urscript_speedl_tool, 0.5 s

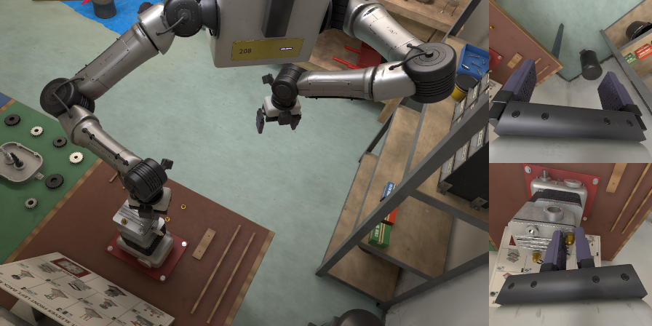R -140 914 415, 0 100 0, 99 0 -14, 17. L 194 845 685, 0 100 0, 98 0 22, 94. Base. Camera 1164, 10 84 54, 99 -12 0

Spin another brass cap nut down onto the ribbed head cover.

speedl(in_tool([0.000, 0.000, 0.001, -0.01, 0.00, -2.19]), a=5) # right
rq_move(209) # right
speedl(in_tool([0.000, 0.000, 0.000, 0.00, 0.00, 0.00]), a=5) # left
rq_move(0) # left
set_base([0.000, 0.000, 0.000])
